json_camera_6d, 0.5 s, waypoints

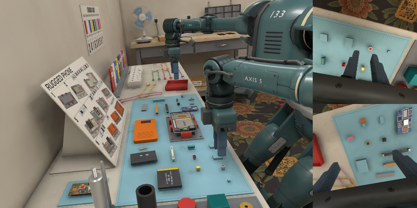R 84 -139 1129, 9 93 35, 3 35 -94, 110. L 165 114 646, 9 93 35, 3 35 -94, 25. Base. Camera 408, -9 -93 -35
{"right": {"position": [0.084, -0.139, 1.129], "rotation": [0.995, -0.099, -0.001, 0.034, 0.348, -0.937], "gripper": 0.110}, "left": {"position": [0.165, 0.114, 0.646], "rotation": [0.996, -0.093, 0.000, 0.033, 0.351, -0.936], "gripper": 0.025}, "base": [0.000, 0.000, 0.000]}

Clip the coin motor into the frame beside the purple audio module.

{"right": {"position": [0.084, -0.139, 1.129], "rotation": [0.995, -0.099, -0.001, 0.034, 0.349, -0.936], "gripper": 0.110}, "left": {"position": [0.175, 0.137, 0.641], "rotation": [0.995, -0.097, -0.001, 0.033, 0.347, -0.937], "gripper": 0.025}, "base": [0.000, 0.000, 0.000]}
